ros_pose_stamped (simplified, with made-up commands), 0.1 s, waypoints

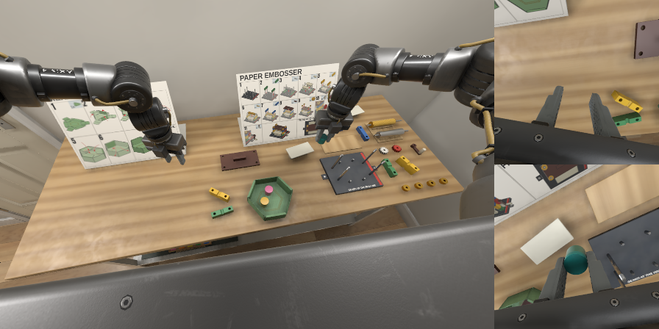R 540 -361 131, 1 0 -100, -17 -99 0, 30. L 506 187 146, 0 0 -100, -31 -95 0, 40. Base. Camera 119 -9 685, 53 -7 -85, -14 -99 0
right_pose: {position: {x: 0.5401, y: -0.3609, z: 0.1314}, orientation: {x: 0.996, y: -0.087, z: 0.005, w: 0.001}}
right_gripper: {position: 0.0296}
left_pose: {position: {x: 0.5061, y: 0.1875, z: 0.1462}, orientation: {x: 0.987, y: -0.158, z: 0.002, w: 0.000}}
left_gripper: {position: 0.0398}
base: {forward: 0.0000, left: 0.0000, turn_left: 0.000}

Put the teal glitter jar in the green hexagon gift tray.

right_pose: {position: {x: 0.5266, y: -0.3297, z: 0.1325}, orientation: {x: 0.996, y: -0.087, z: 0.001, w: -0.001}}
right_gripper: {position: 0.0250}
left_pose: {position: {x: 0.5060, y: 0.1875, z: 0.1464}, orientation: {x: 0.987, y: -0.158, z: 0.002, w: 0.000}}
base: {forward: -0.0002, left: 0.0000, turn_left: 0.000}
